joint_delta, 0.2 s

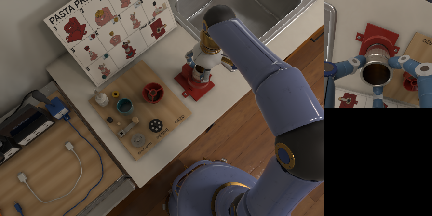R joints 40 17 21 97 -7 66 -102, 476 -172 1054, 3 -1 -100, 9 100 -1, 44, tips 0 -30 146, 22 14 145, -29 17 147. Torso joints 524. Base. Camera 258 127 1759, 26 -15 -96, -59 -81 -3

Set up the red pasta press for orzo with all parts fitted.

R452497449499506501792485t499530486i476484486m535472475 B500500500
